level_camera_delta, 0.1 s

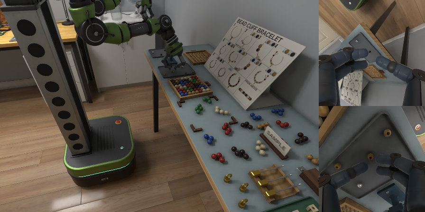R 77 483 917, -2 100 1, -94 -2 34, 12, tips 0 -15 129, 12 15 131, -12 14 131. L -73 346 1360, 13 87 -48, 52 35 77, 13, tips 0 15 130, 12 -15 131, -12 -14 131. Base. Camera 1308, 0 63 77, 100 0 0

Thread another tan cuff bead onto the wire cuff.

R501506499t500500500i500500500m500500500 L500500500500500500499t500500500i500500500m500500500 B500500500
